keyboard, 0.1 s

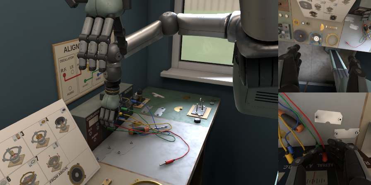R -120 525 969, -6 100 3, -41 0 -91, 17, tips 0 -17 144, 23 17 146, 0 17 146, -23 18 146. L -67 129 557, 0 100 0, 36 0 93, 126, tips 0 76 145, 23 -74 147, 0 -74 147, -23 -74 147. Base. Camera 622, 0 37 93, 100 0 0

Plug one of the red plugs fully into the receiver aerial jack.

R> d10 r10 s5 q1 z11 L> d1
